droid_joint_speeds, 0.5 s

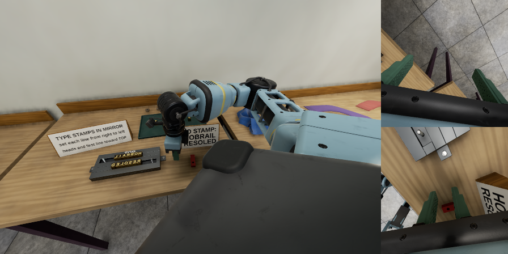R joints 106 64 -80 130 -94 93 31, 390 -271 59, 1 1 -100, 57 -82 0, 27. L joints 149 55 -87 106 -62 112 -122, 419 285 313, 0 0 -100, 0 100 0, 110. Torso joints 406. Base. Head -52 41. Camera 165 -66 459, 46 -59 -66, -79 -61 0

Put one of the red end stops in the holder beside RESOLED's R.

[0.00, 0.00, 0.00, 0.00, 0.00, 0.00, 0.00, 0.75, 0.00, 0.00, 0.00, 0.00, 0.00, 0.00, 0.00, 0.00, 0.000, 0.000, 0.000, -0.514, 0.00, 0.00]
